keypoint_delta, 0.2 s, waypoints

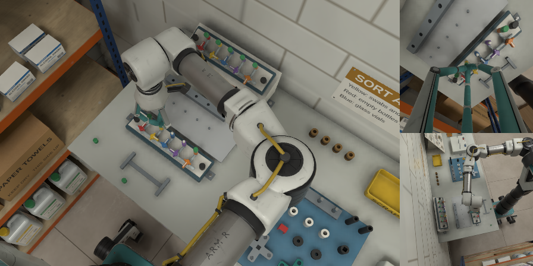R -111 922 414, 0 100 -1, -39 -1 -92, 0, tips 0 -3 198, 6 1 198, -1 5 198. Base. Camera 1006, 0 92 38, 100 0 0

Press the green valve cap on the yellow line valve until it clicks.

R449490492514501510490501490t500486502i508508501m487504501 B500500500
